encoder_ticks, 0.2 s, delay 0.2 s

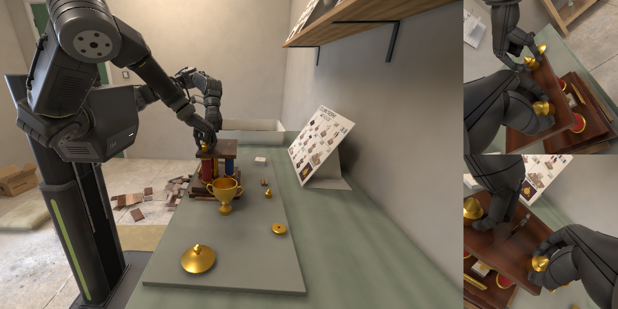R joints 136 22 -122 128 79 -62 107, 433 -37 195, -2 1 -100, 100 -2 -2, 18, tips 12 24 104, 20 55 105, 5 55 105, -8 34 49, -18 34 44. L joints 115 48 -109 117 117 -49 -21, 434 77 194, 1 3 -100, -17 99 3, 18, tips 14 -24 104, 21 -55 105, 5 -55 105, -8 -34 48, -18 -34 44. Torso joints 672. Base. Camera 567 -708 440, -6 93 -37, 100 6 0
3594,2296,658,3499,2951,1340,3263,18,12,24,104,20,55,105,5,55,105,-8,34,49,-18,34,44,3362,2596,811,3374,3374,1488,1813,18,14,-24,104,21,-55,105,5,-55,105,-8,-34,48,-18,-34,44,672,0,0,2048

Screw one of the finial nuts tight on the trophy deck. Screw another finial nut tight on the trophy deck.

3639,2104,626,3363,3211,1185,3596,3,15,41,98,18,46,102,4,47,102,-8,36,47,-18,34,44,3237,2500,927,3174,3593,1206,1251,3,13,-41,98,19,-46,102,5,-46,101,-9,-35,47,-18,-35,43,672,0,0,2048
